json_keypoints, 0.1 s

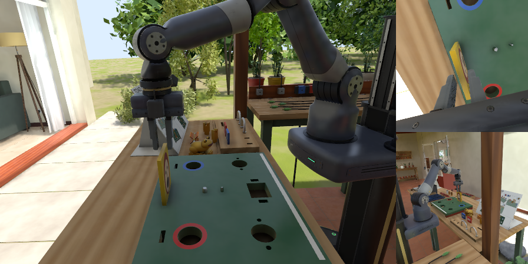R 619 157 181, 0 -1 -100, -99 15 0, 22. Base. Camera 599 677 393, -12 -93 -34, -99 14 -5
{"arm": {"points": [619.0, 157.8, 301.2, 640.1, 154.0, 181.3, 598.2, 160.3, 181.2]}, "base": [0.0, 0.0, 0.000]}

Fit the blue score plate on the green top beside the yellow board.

{"arm": {"points": [598.7, 129.6, 313.3, 619.6, 125.7, 193.3, 577.7, 132.0, 193.3]}}
